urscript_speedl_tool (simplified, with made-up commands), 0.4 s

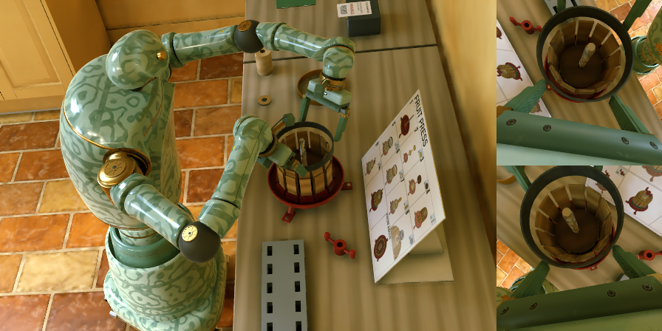R -80 1305 1173, 30 90 32, 73 0 -68, 110. L 19 1297 1280, -30 90 -32, -74 -1 68, 110. Base. Camera 1489, -10 74 67, 99 13 0

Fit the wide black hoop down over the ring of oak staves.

right: speedl(in_tool([-0.006, -0.001, 0.007, 0.02, -0.05, 0.00]), a=5)
right: rq_move(0)
left: speedl(in_tool([-0.006, 0.001, 0.015, 0.00, 0.04, -0.01]), a=5)
left: rq_move(0)
set_base([0.000, 0.000, 0.000])
